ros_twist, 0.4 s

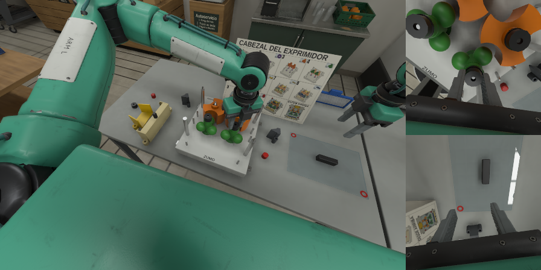R 541 -347 1000, -1 0 -100, -100 -9 1, 59. L 455 7 971, 0 1 -100, 54 -84 0, 28. Base. Camera 122 21 1383, 51 17 -84, 32 -95 0

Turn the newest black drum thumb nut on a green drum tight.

right_twist: {linear: {x: 0.000, y: 0.000, z: 0.000}, angular: {x: 0.00, y: 0.00, z: 0.00}}
right_gripper: {position: 0.059}
left_twist: {linear: {x: 0.000, y: 0.000, z: 0.000}, angular: {x: 0.00, y: 0.00, z: -1.98}}
left_gripper: {position: 0.001}
cmd_vel: {linear: {x: 0.000, y: 0.000}, angular: {z: 0.000}}
